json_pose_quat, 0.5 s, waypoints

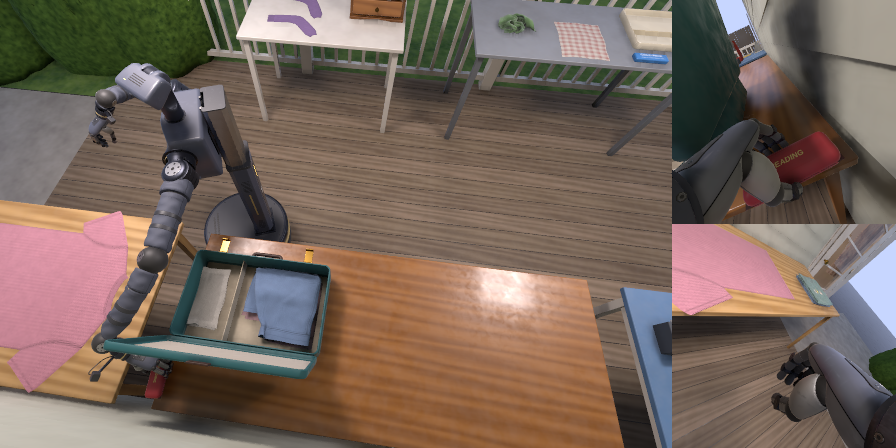R 440 -170 203, 0 0 -100, 95 30 0, 20, tips 15 29 124, 21 64 125, 4 64 125, -13 65 121, -27 67 109. L 283 857 54, -5 33 -94, 93 -32 -16, 53, tips 16 -10 124, 21 -79 125, 4 -78 126, -13 -78 121, -28 -77 109. Base. Camera -326 1096 1392, -11 -45 -88, -97 23 0
{"right": {"position": [0.440, -0.170, 0.203], "rotation": [0.000, -0.593, -0.806, 0.002], "gripper": 0.020, "thumb": [0.015, 0.029, 0.124], "index": [0.021, 0.064, 0.125], "middle": [0.004, 0.064, 0.125], "ring": [-0.013, 0.065, 0.121], "little": [-0.027, 0.067, 0.109]}, "left": {"position": [0.283, 0.857, 0.054], "rotation": [0.150, -0.810, -0.561, -0.076], "gripper": 0.053, "thumb": [0.016, -0.010, 0.124], "index": [0.021, -0.079, 0.125], "middle": [0.004, -0.078, 0.126], "ring": [-0.013, -0.078, 0.121], "little": [-0.028, -0.077, 0.109]}, "base": [0.000, 0.000, 0.000]}

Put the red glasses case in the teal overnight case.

{"right": {"ring": [-0.012, 0.064, 0.122]}, "left": {"position": [0.331, 0.816, 0.070], "rotation": [0.140, -0.832, -0.530, -0.081], "gripper": 0.038, "thumb": [0.016, -0.034, 0.121], "index": [0.021, -0.067, 0.124], "middle": [0.004, -0.070, 0.124], "ring": [-0.013, -0.076, 0.121], "little": [-0.027, -0.075, 0.109]}}
